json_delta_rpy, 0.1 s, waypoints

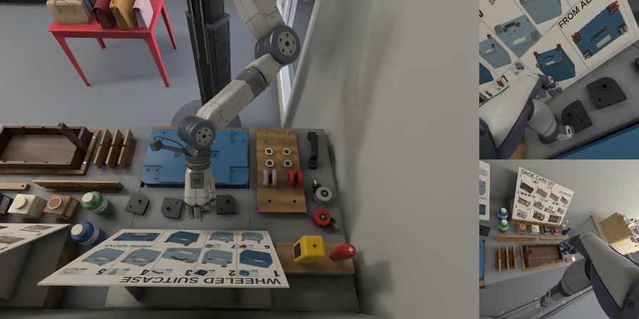R 447 68 465, 0 0 -100, 100 0 0, 96, tips 15 -12 123, 21 106 124, 4 106 125, -13 107 122, -28 104 102. L 508 530 55, 0 0 -100, -77 -63 0, 69, tips 15 -5 125, 24 -89 125, 6 -89 125, -10 -40 66, -22 -39 60. Base. Camera 618 762 723, -38 -30 -87, -63 78 1

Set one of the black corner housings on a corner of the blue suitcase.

{"right": {"position": {"x": -1.0, "y": -0.2, "z": 0.9}}, "left": {"position": {"x": -10.7, "y": -7.9, "z": 1.1}, "rotation": {"roll": -0.1, "pitch": 0.0, "yaw": -0.5}, "thumb": {"thumb_x": 0.1, "thumb_y": -0.9, "thumb_z": -0.2}, "index": {"index_x": 0.0, "index_y": 0.2, "index_z": 0.0}, "middle": {"middle_x": 0.0, "middle_y": 0.2, "middle_z": 0.0}, "ring": {"ring_x": 0.0, "ring_y": 0.0, "ring_z": -0.7}, "little": {"little_x": 0.3, "little_y": 0.4, "little_z": 0.2}}, "base": {"forward": 0.3, "left": -0.1, "turn_left": 0.0}}
